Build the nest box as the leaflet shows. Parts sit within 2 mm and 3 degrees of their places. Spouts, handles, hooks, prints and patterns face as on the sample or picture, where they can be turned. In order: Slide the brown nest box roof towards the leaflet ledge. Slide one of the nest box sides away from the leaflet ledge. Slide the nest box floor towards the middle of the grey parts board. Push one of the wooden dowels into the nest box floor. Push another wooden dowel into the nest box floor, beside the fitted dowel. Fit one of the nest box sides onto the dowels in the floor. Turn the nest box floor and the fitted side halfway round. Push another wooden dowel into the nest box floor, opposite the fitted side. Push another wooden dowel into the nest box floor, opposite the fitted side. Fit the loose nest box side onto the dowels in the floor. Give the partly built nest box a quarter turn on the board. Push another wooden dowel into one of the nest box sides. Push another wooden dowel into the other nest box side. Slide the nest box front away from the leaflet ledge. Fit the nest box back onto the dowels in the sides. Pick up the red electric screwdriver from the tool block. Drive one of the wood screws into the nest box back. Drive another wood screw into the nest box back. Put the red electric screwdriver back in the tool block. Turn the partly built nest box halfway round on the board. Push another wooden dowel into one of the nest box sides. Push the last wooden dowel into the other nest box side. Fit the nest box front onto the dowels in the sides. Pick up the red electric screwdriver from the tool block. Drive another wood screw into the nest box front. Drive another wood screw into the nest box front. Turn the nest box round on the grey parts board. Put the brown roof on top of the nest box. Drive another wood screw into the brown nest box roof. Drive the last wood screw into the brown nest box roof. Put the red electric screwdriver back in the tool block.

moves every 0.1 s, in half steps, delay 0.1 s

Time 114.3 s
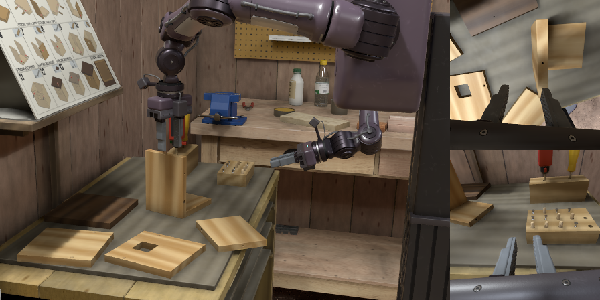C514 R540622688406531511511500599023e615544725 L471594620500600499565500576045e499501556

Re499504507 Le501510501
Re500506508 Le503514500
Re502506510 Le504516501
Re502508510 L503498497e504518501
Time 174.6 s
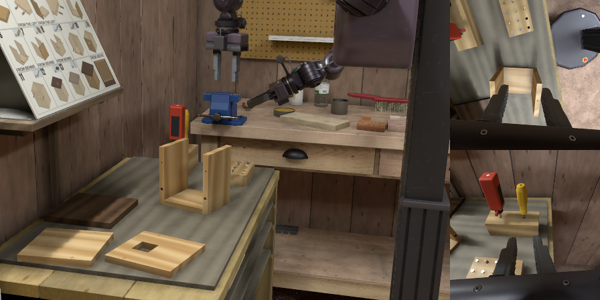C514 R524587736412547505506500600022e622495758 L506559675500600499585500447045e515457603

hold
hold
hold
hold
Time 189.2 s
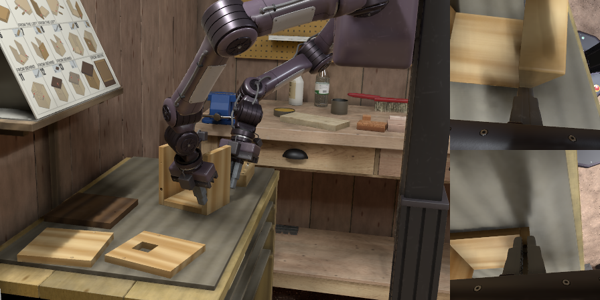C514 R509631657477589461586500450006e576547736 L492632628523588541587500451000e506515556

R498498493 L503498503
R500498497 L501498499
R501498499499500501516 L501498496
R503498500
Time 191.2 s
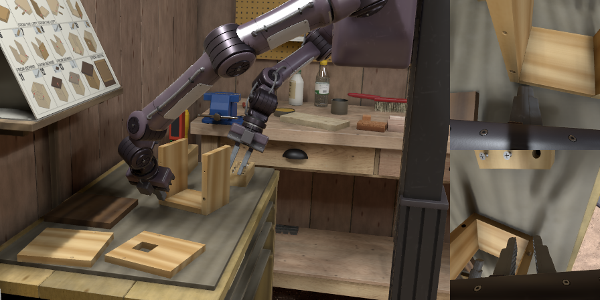C514 R512623670461589475592536485022e583538747 L463633640524576561591504459000e508528575

R512486532530466524500 L485486516471516509500
R510486531530466524500 L499496516480510504500
R510488531531466525500 L506502511492504503500
R511488529531464525500 L509506505
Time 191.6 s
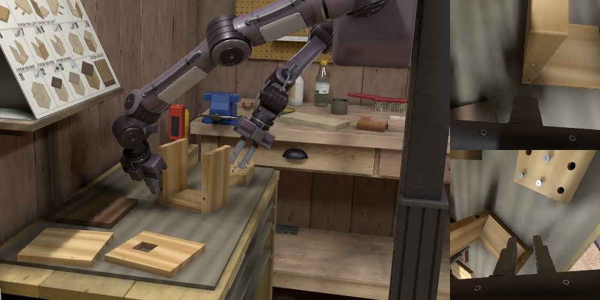C514 R514620678450585483583552519022e587532752 L460631644526586544586500449000e507524591

R513488528531464522500
R511490529531464522500
R512490532530464524500
R513492533531464525500
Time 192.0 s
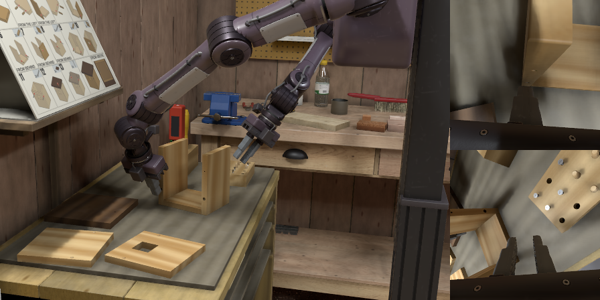C514 R516618685440579487563557552022e591527755 L460632645526586544586500449000e507525592

R514494532532464524500
R514494532531464522500
R513496533530464524500
R513498533531464525500
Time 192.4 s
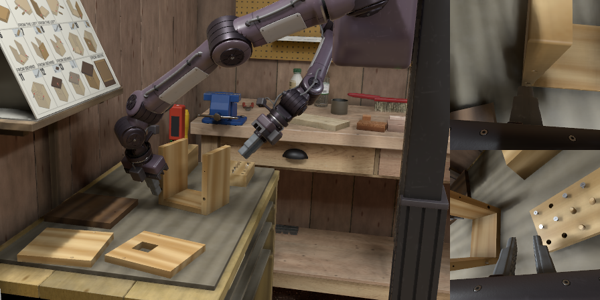C514 R519617692430570486536551579022e596524758 L460632645526586544586500449000e507525592

R513498533532464524500
R514500532532464524500
R516502533531466525500
R517500532531468525500e503494503
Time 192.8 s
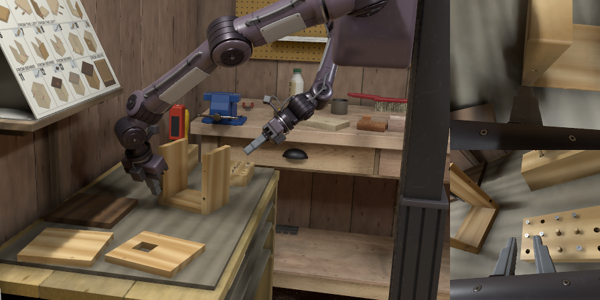C514 R522617701422559481500530595022e602521759 L460632645526586543586500449000e507525592

R517502532533468527500
R513506530531470525500
R513512525527474521500
R507514517518482516500
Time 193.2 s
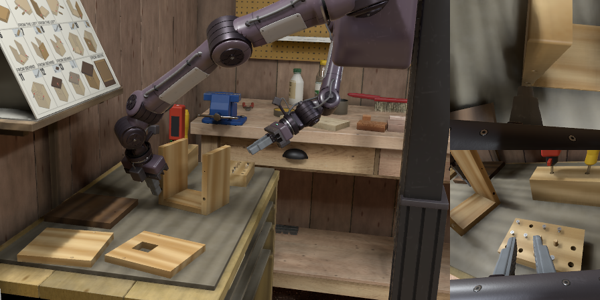C514 R525618708417550476477509597022e602520760 L460632645526586543586500449000e507525592

R502516507510490509500
R500512500
R500506497501500501500
hold
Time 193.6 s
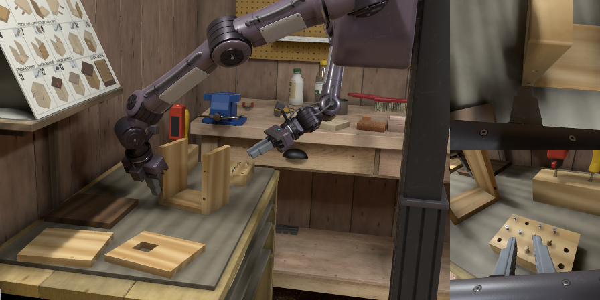C514 R525621709416547474470500595022e601523758 L460632645526586543586500449000e507525592

hold
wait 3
L505496497
hold
hold
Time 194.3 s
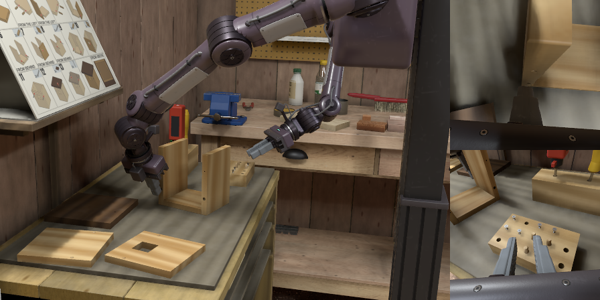C514 R525622710416547474471500596022e601523758 L461632645526586543586500449000e507524592

hold
R497502497
R491506495
R488514492500498500500
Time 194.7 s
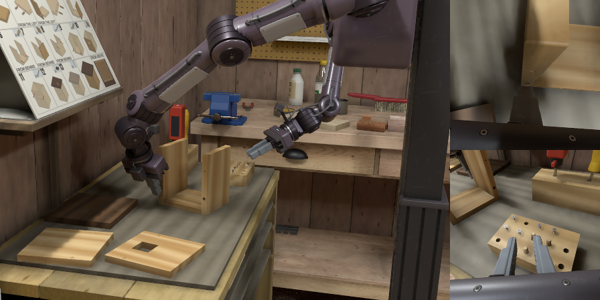C514 R525622709416547474471500596022e601524758 L461632645526586543586500449000e507524592

R487518491
R490520493
R496518496
R500514497
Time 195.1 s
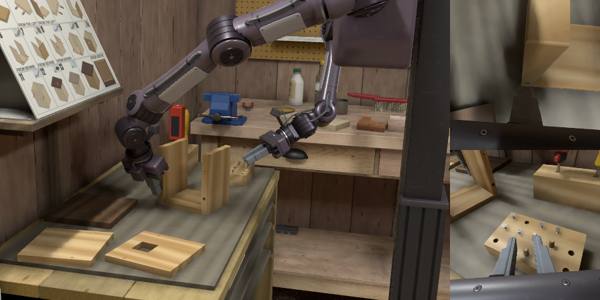C514 R522626708416547473470500595022e598527756 L461632645526586543586500449000e507524592

R503508497501500499478
hold
R501500499
hold
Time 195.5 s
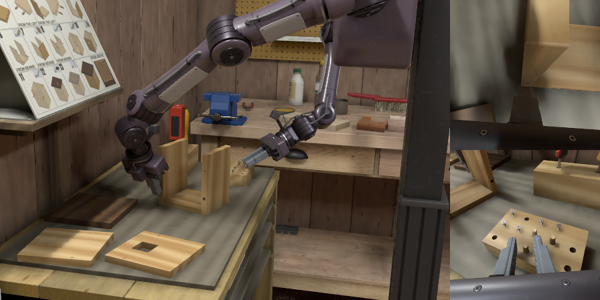C514 R522628708416547473470500595018e597529756 L461632645526586543586500449000e507524592

hold
hold
R501498499
R501492499
R501484499
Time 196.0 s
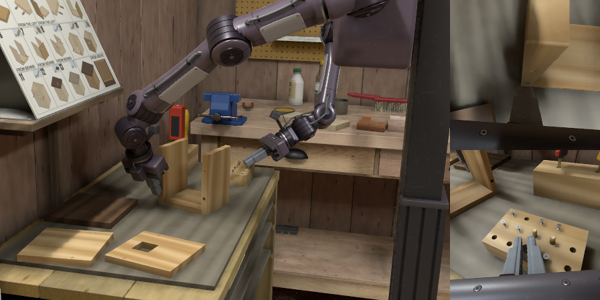C514 R522628708416547473470500595006e597529756 L461632645526586543586500449000e507524592

R501476499
R503468497
R501466496496502499500
R495468493491506495500
